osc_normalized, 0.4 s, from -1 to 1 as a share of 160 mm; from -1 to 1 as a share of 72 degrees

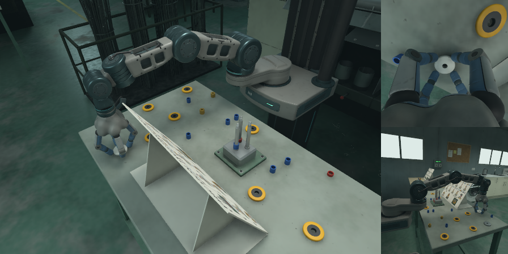R 753 -94 872, 0 0 -100, 13 99 0, 48, tips 0 -33 157, 34 0 157, 0 34 157, -33 0 157. Base. Camera 894 598 1503, -41 -64 -65, -80 59 -6

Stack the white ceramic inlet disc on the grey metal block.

[-0.088, -0.006, 0.163, 0.000, 0.000, 0.000, 0.59, 0.000, 0.000, 0.000, 0.000, 0.000, 0.000, 0.000, 0.000, 0.000, 0.000, 0.000, 0.000, 0.000, 0.000, 0.000]
